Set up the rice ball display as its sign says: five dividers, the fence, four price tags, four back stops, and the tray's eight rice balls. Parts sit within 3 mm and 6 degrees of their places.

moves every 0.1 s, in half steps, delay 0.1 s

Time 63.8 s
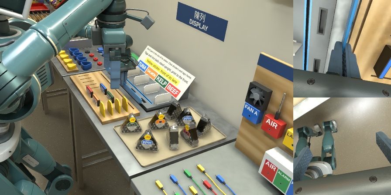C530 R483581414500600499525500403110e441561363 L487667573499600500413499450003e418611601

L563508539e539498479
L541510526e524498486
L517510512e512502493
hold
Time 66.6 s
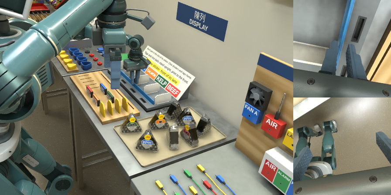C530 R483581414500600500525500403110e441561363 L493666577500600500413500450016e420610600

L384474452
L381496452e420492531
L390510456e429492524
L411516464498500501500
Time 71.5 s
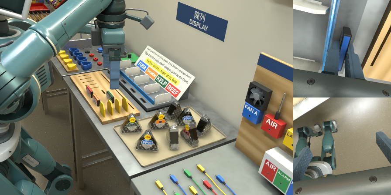C530 R483581413500600500525500403110e441561363 L469672615501600500413501450011e395609609

L500536500
L500516500
L500498500
L500494500
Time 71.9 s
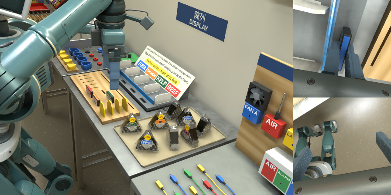C530 R483581414500600500525500403110e441561363 L469672615500600500413500450011e395609609

L500492500
hold
hold
L500500500
hold
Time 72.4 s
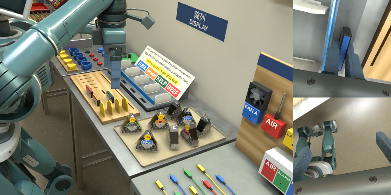C530 R483581414500600499525500403110e441561363 L469672615500600500413500450011e394609609

hold
hold
L499500498500500500510
L500500500500500500508
L500500500
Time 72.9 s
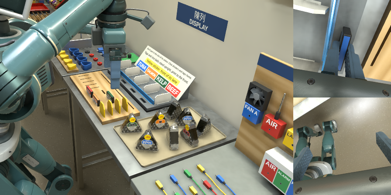C530 R483581414500600499525500403110e441561363 L469672615500600500413500450020e394609609

hold
L500492500
L500472500
L499456493
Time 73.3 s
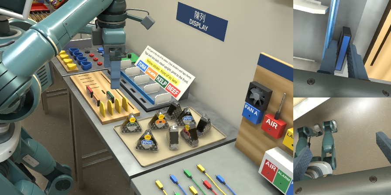C530 R483581414500600499525500403110e441561363 L469671615500600500413500450019e394609609

L496454475
L490462449
L485474417
L481484394
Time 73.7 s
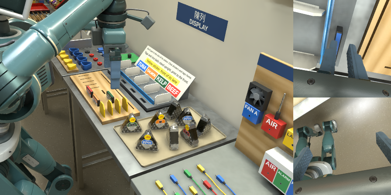C530 R483581414500600499525500403110e441561363 L467662608500600500413500450019e392607609

L480492383
L477498380498500501503
L477502380
L477504380e530498496
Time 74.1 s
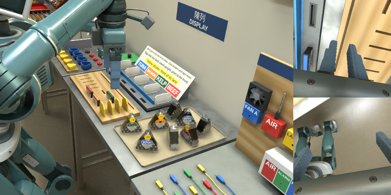C530 R483581414500600499525500403110e441561363 L462660580500600501413500450022e393608609

L479506378e539504494
L480508380e552510489
L479512381e563510485
L479512388e567510482
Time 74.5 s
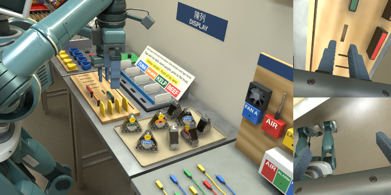C530 R483581414500600499525499403110e441561363 L458662558500600501413500450022e404609607

L482512401500500500500e568516476
L486512422
L490514446
L495510468
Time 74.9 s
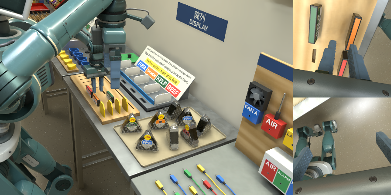C530 R483581414500600499525500403110e441561363 L454664539500600502413501451022e416612602

L497506487
hold
hold
hold
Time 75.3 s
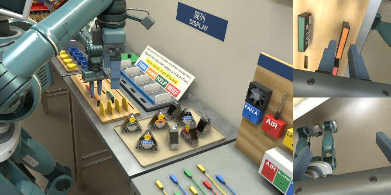C530 R483581414500600499525500403110e441561363 L454666536500600501413501450022e417612601

L502510499
L502522499
L500532500
L500532500
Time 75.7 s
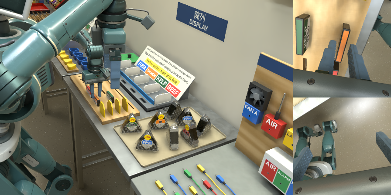C530 R483581414500600500525500403110e441561363 L454670536500600501413501450022e417614601

L500524500
L500516500
hold
hold
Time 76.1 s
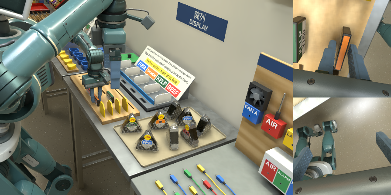C530 R483581414500600500525500403110e441561363 L454673536500600501413500451022e417616601

L501500502
L501500502500500500478
hold
hold
hold
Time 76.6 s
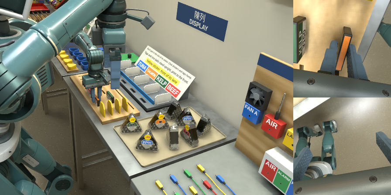C530 R483581414500600500525500403110e441561363 L454674537500600501413500451012e417616601

hold
hold
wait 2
L500478500
L501454504
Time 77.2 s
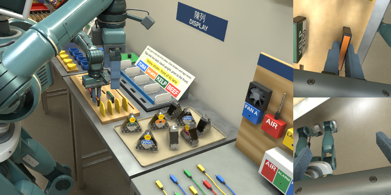C530 R483581414500600499525500403110e441561363 L454672537500600501413500451011e417615601

L512434524
L525432550
L541450583
L551474608
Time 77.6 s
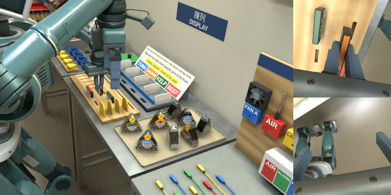C530 R483581414500600500525500403110e441561363 L461658549500600501413500451011e412609604

L557494618
L558508620
L558518620e484496505
L557524618e494498502
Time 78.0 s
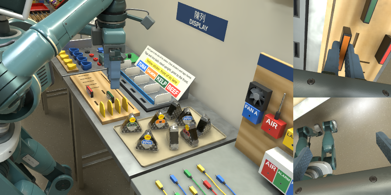C530 R483581414500600500525500403110e441561363 L471660571499600500413499451011e406608606

L552528609e506504498
L546532592e512508496
L532532565
L519528536
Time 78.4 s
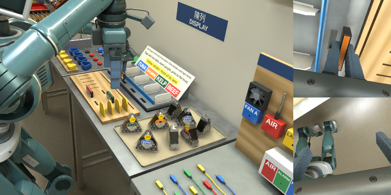C530 R483581414500600499525500403110e441561363 L481665591499600500413499450011e407609606

L510516515
hold
hold
hold
hold
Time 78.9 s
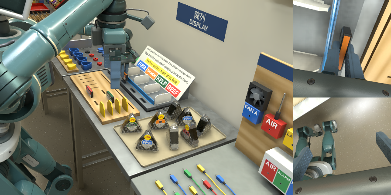C530 R483581414500600500525500403110e441561363 L482667593500600500413500450011e408610605

L499504498
L499510498
L500514500
L500518500
L500520500
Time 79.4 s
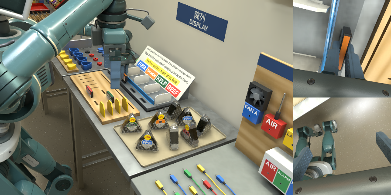C530 R483581414500600500525500403110e441561363 L482670592500600500413500450011e408611605

L500524500
L500530500
L500538500
L500540500
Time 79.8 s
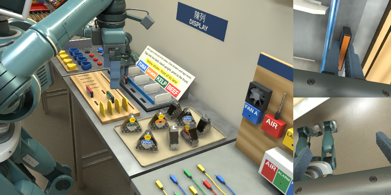C530 R483581413500600500525500403110e441561363 L482672593500600501413501450011e408612605

L500536500
L500516500
L500498500
L500494500
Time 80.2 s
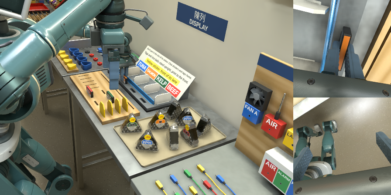C530 R483581414500600500525500403110e441561363 L482672593500600500413500450011e408612605

L500492500
hold
hold
L500500500
hold
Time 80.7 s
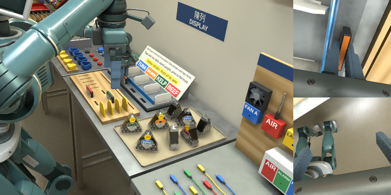C530 R483581414500600499525500403110e441561363 L482672593500600500413500450011e408612605

hold
hold
L500500500500500500510
L500500500500500500508
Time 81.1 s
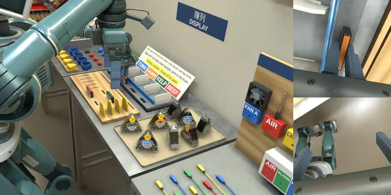C530 R483581414500600499525500403110e441561363 L482672593500600500413500450014e408612605

hold
hold
L499498498
L499480498
L499456498
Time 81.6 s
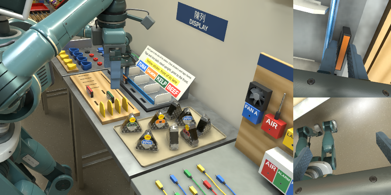C530 R483581414500600499525500403110e441561363 L482669592500600500413500450019e408612605

L495444481
L490444456
L480462421
L472482389500500500503
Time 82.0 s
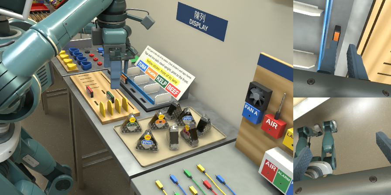C530 R483581414500600499525500403110e441561363 L479660583500600501413500450019e408609606

L467500373
L467510370e530506489
L469518379e539506484
L472522392
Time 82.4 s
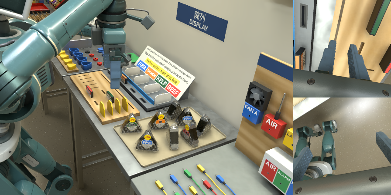C530 R483581414500600499525500403110e441561363 L472661557500600501413501451022e414610603

L479522420
L488520450
L494514477
hold
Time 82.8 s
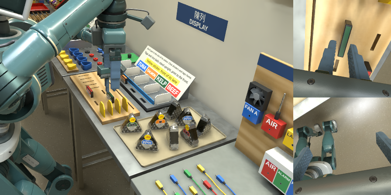C530 R483581414500600499525500403110e441561363 L469665545500600501413501450022e419613600

hold
hold
L502512499
L502524499
L500532500
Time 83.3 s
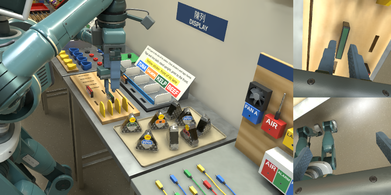C530 R483581414500600500525500403110e441561363 L469668545500600501413500450022e419614600

L501530502
L500524500
L500516500
L500508500
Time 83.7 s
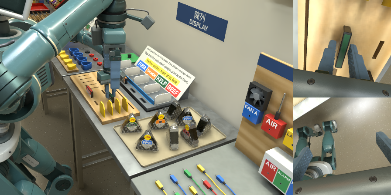C530 R483581414500600500525500403110e441561363 L469673545500600501413500451022e419616600

hold
L500500500
L500500500500500500478
hold
hold
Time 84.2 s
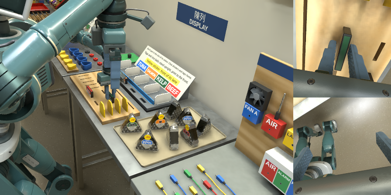C530 R483581414500600500525500403110e441561363 L469673545500600501413500451017e419616600

hold
hold
hold
L500480500
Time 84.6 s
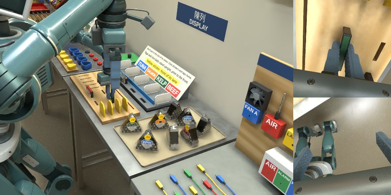C530 R483581414500600500525500403110e441561363 L469673545500600501413500451011e419616600

L504462505
L524456524
L549462548
L572478570
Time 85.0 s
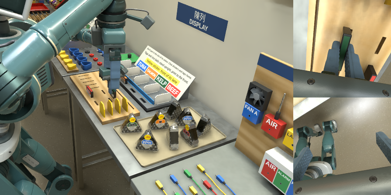C530 R483581414500600500525500403110e441561363 L474665550500600501413500451011e419613600

L584492581e513490494
L581504578e520494489
L570512567e523498487
L549518548e517504489
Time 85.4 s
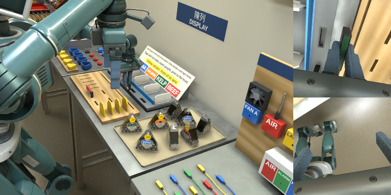C530 R483581414500600500525500403110e441561363 L492666567499600500413499450011e424612598

L530518530e514504492
L514510514
hold
L500500500
